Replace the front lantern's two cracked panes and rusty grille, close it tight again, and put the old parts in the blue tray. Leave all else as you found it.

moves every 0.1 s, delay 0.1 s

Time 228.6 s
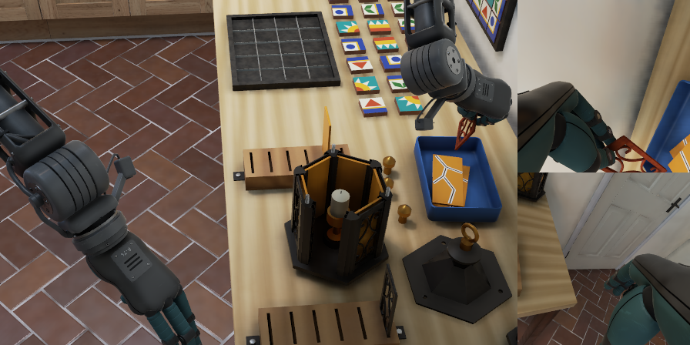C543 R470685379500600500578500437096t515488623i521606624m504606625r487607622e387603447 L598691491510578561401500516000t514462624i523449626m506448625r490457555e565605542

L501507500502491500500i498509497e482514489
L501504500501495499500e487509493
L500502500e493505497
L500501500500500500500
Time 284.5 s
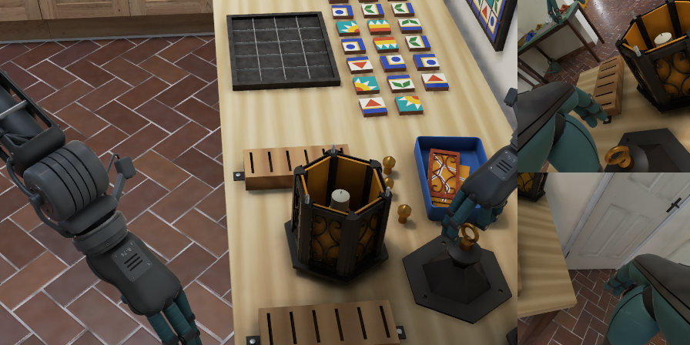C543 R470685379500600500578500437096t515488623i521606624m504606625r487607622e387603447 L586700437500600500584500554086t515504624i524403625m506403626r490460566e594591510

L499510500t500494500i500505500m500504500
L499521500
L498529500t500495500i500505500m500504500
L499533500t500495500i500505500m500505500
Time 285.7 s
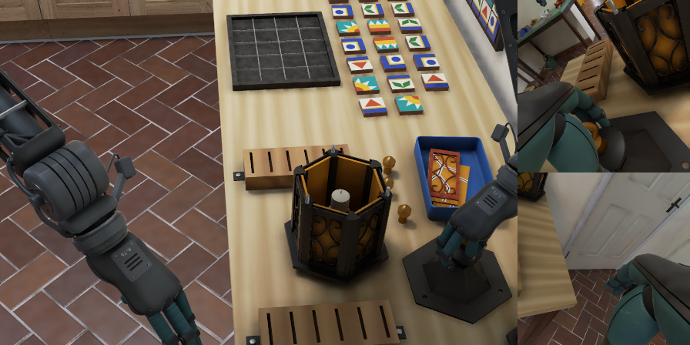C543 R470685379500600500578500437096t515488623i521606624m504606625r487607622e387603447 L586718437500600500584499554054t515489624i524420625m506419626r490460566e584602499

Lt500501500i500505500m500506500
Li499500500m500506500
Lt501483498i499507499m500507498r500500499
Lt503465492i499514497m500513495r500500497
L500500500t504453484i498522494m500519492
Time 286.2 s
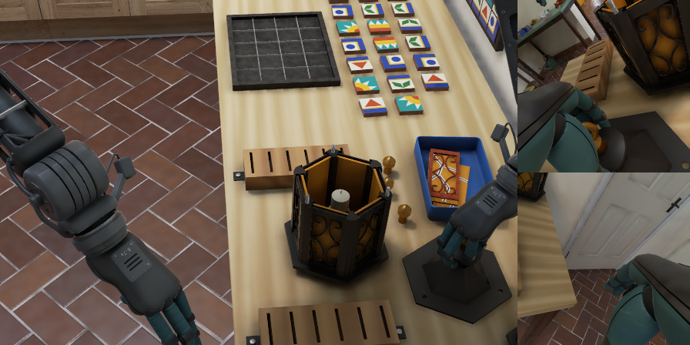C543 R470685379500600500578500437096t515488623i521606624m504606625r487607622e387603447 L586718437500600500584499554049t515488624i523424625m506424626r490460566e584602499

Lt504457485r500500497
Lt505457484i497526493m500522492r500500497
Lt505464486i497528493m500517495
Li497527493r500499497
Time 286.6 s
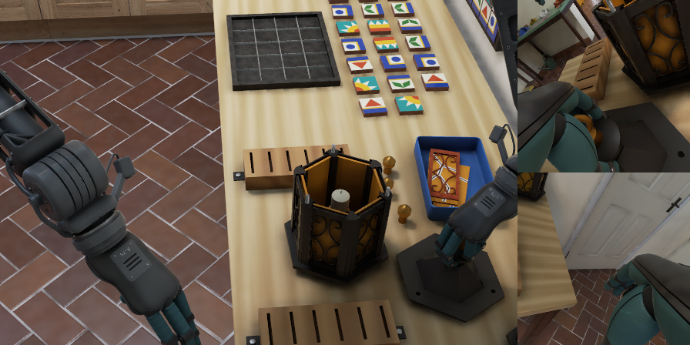C543 R469685379500600500578500437096t515488623i521606624m504606625r487607622e387603447 L585719438501600501584499554031t515476623i524426624m506432623r490460562e584603499

Lt505463485m499512496r500499497
hold
L501496499t505466486m499509497r500499498
L501494499
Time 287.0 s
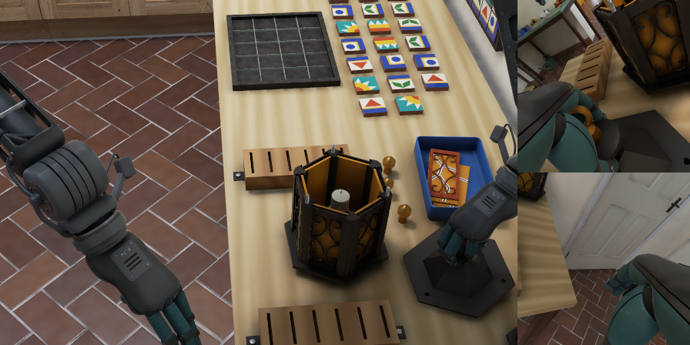C543 R469685379500600500578500437096t515488623i521606624m504606625r487607622e387603447 L585719438500600500584499554024t515473622i523430624m506437622r490459558e584603499

L502490499
L502486499r500499499
L502480500
L501469500e519481518
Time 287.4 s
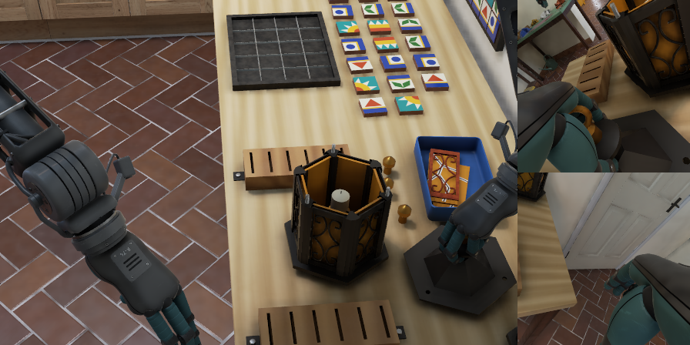C543 R469685379500600500578500437096t515488623i521606624m504606625r487607622e387603447 L586715437500600500584499554024t515473622i523430624m505437622r490458556e587600503

L501460500e523475521
L501455500e522473522
L498452503500499501500e521471524
L494449506e518469526
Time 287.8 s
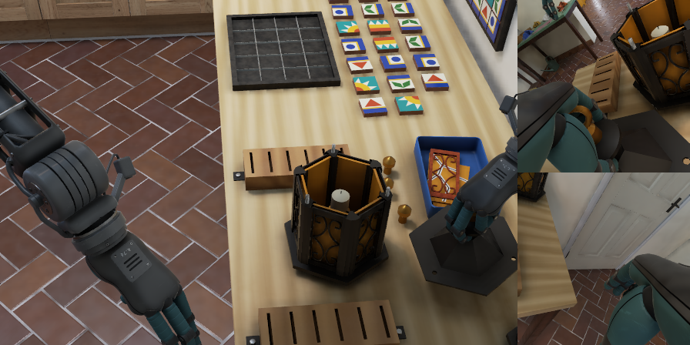C543 R470685379500600500578500437096t515488623i521606624m504606625r487607622e387603447 L586702437501600500584499554024t515473622i523430624m505437622r490457556e594592510

L491449510e515469528
L486453515500500500500e511470529
L479462521500499500500e506474530
L473470526e502477529
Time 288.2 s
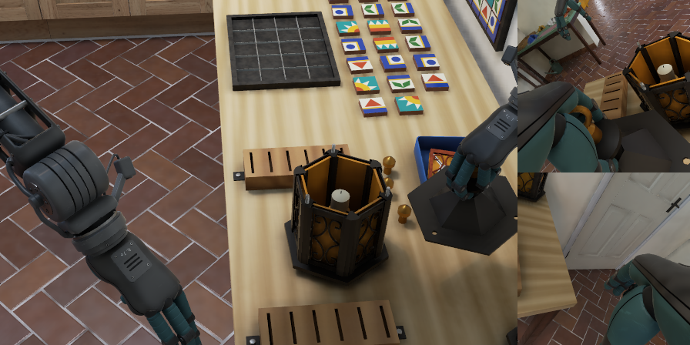C543 R470685379500600500578500437096t515488623i521606624m504606625r487607622e387603447 L582681442501600501583499555024t515473622i523430624m505437622r490457556e600578522

L466478528e499481526
L462484526e497486522
L457488520e497492515
L453491513t504466486i497524492m501508497e498497507
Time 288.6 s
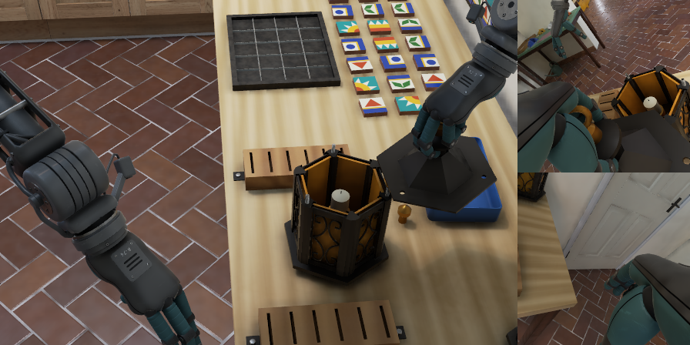C543 R470685379500600500578500437096t515488623i521606624m504606625r487607622e387603447 L568672453501600501583499556024t515473622i523430624m505437622r490457556e600570534

L452492505500499500500
L453494499500499501500
L458497496
L464499495
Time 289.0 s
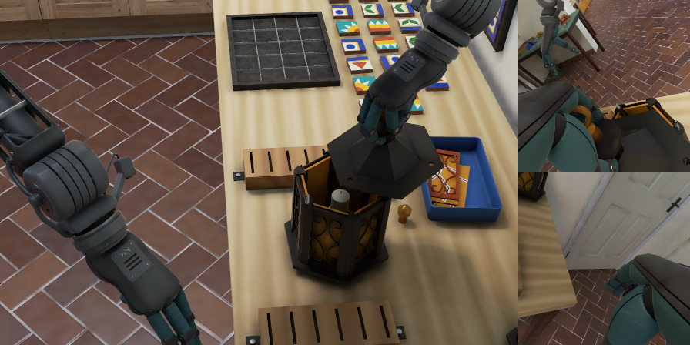C543 R470685379500600500578500437096t515488623i521606624m504606625r487607622e387603447 L545670456500600501582500557024t515473622i523430624m506436622r490457556e598573534

L475501495500499500500
L485503497
L493502498
L498500499
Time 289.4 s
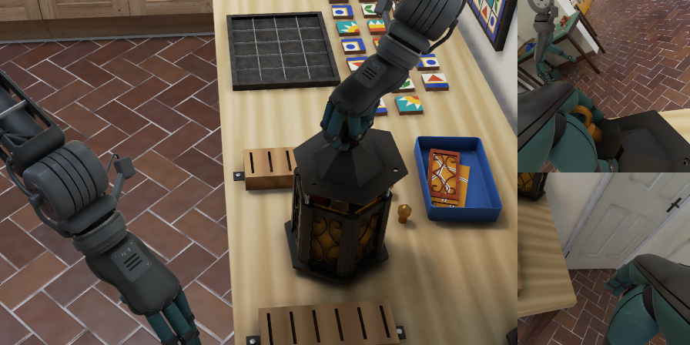C543 R469685379500600500578500437096t515488623i521606624m504606625r487607622e387603447 L536672455500600500582500558024t514473622i523430624m506436622r490457556e597578531

L500498499
hold
hold
L500497500i498524492m500508498
hold
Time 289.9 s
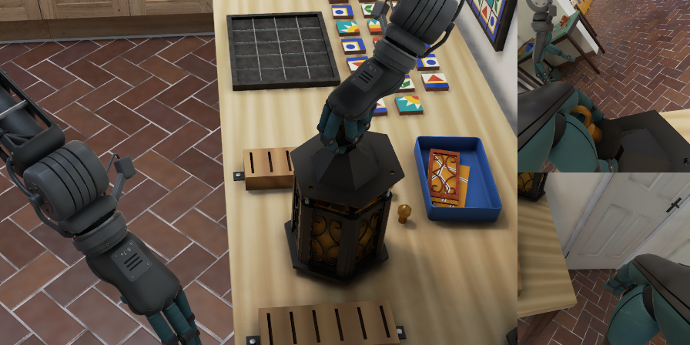C543 R470685379500600500578500437096t515488623i521606624m504606625r487607622e387603447 L535673454500600500582500558024t514473622i523430624m506436623r490457556e597579531

hold
hold
L501497500499501501500
L502497500498501503500
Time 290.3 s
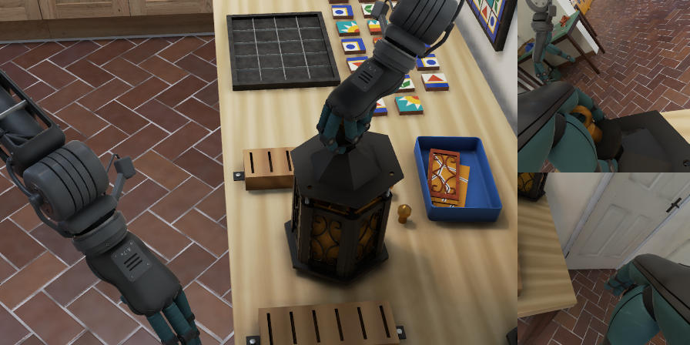C543 R470685379500600500578500437096t515488623i521606624m504606625r487607622e387603447 L535673454500600500582500557024t514473622i524430624m506436623r490457556e597579531

L503498501497501504500
L503498501497501505500
L502497500497500505500
L502497500497500504500
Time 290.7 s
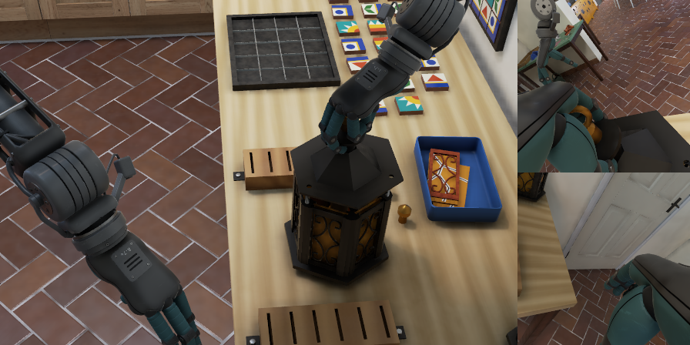C543 R470685379500600500578500437096t515488623i521606624m504606625r487607622e387603447 L536673455493600496582508556024t514473622i524430624m506436623r490457556e598577532

Lt506466487
hold
hold
hold
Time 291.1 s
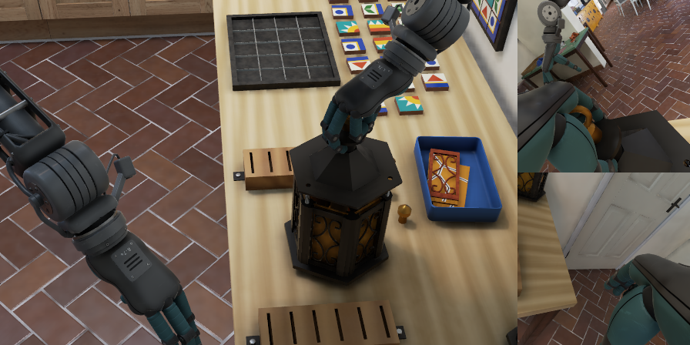C543 R470685379500600500578500437096t515488623i521606624m504606625r487607622e387603447 L536674455491599494582511556024t514473622i524430624m506436623r490457556e598577532

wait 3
L500498499
L500500498t507466486i497524492
L501501497
L501502498
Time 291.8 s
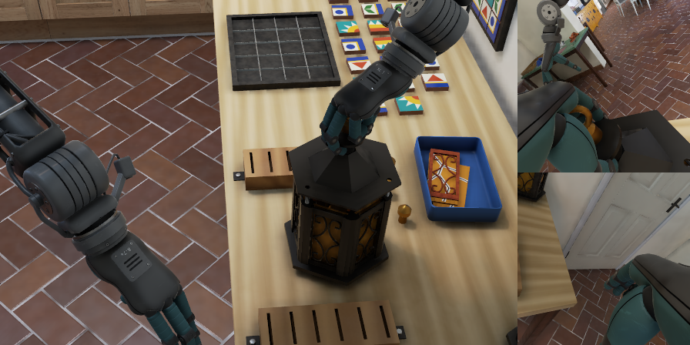C543 R470685379500600500578500437096t515488623i521606624m504606625r487607622e387603447 L536674454491599494582511556024t515473622i525431624m506436623r490457556e597577531

L501502499
L500502500
L500502500
L501502500
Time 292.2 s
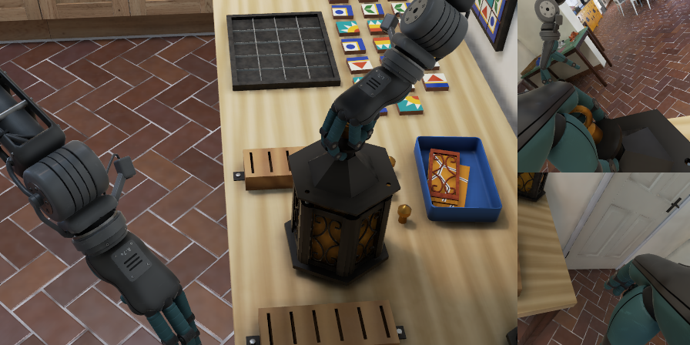C543 R470685379500600500578500437096t515488623i521606624m504606625r487607622e387603447 L536677454491599494582511556024t515473622i525431624m506436623r490457556e597579530

L501502499
L500503500
L500502500
L501502500
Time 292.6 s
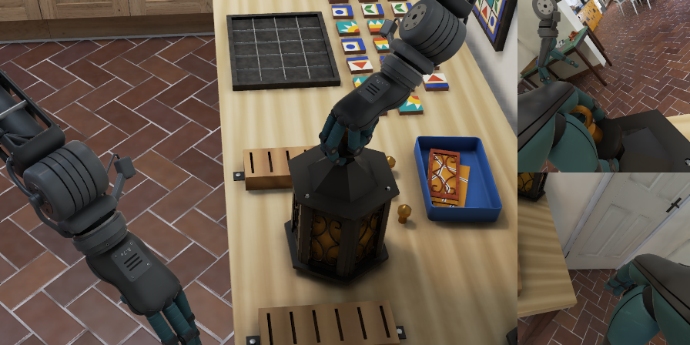C543 R470685379500600500578500437096t515488623i521606624m504606625r487607622e387603447 L536679454491599494582511556024t515473622i525431624m506436623r490457556e597580530

L501502500
L500502500
L500502500
L501503500
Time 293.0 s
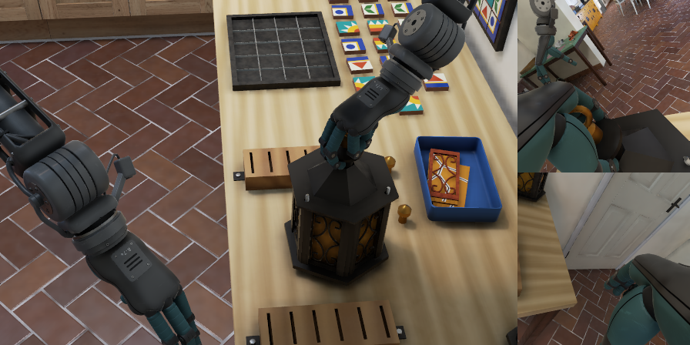C543 R470685379500600500578500437096t515488623i521606624m504606625r487607622e387603447 L536681454491599494582511556024t515473622i525431624m506436623r490457556e596581529

L501502500
L500497500i495525492m500507498
hold
L500497500
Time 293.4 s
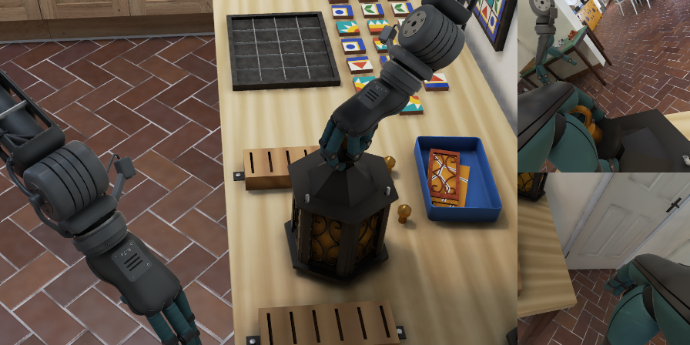C543 R470685379500600500578500437096t515488623i521606624m504606625r487607622e387603447 L536682454491599494582511556024t516473622i523430624m506436624r490457556e596582529

hold
hold
hold
L501501500t503482495i499513497m500504499
Lt500501500i500501500m500501500
